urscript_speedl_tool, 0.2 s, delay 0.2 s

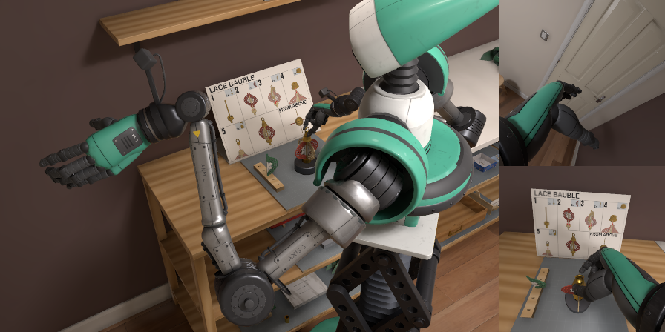R 145 902 1386, -53 84 -12, -24 -1 97, 13, tips 15 26 125, 15 67 125, 6 43 73, -10 42 64, -22 40 58. L -328 434 664, -83 31 46, 45 -10 89, 96, tips 15 12 123, 21 -106 124, 4 -106 125, -13 -107 122, -28 -104 102. Base. Camera 1875, -4 60 80, 100 6 0

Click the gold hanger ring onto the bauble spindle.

speedl(in_tool([0.006, 0.001, -0.005, 0.21, -0.09, -0.29]), a=5) # right
rq_move(220) # right
set_thumb([0.000, 0.000, 0.000]) # right
set_index([0.000, 0.000, 0.000]) # right
set_middle([0.002, 0.005, 0.006]) # right
set_ring([0.000, -0.003, 0.006]) # right
set_little([0.000, 0.000, 0.000]) # right
speedl(in_tool([0.000, 0.000, 0.000, 0.00, 0.00, 0.00]), a=5) # left
rq_move(0) # left
set_thumb([0.000, 0.000, 0.000]) # left
set_index([0.000, 0.000, 0.000]) # left
set_middle([0.000, 0.000, 0.000]) # left
set_ring([0.000, 0.000, 0.000]) # left
set_little([0.000, 0.000, 0.000]) # left
set_base([0.000, 0.000, 0.00])
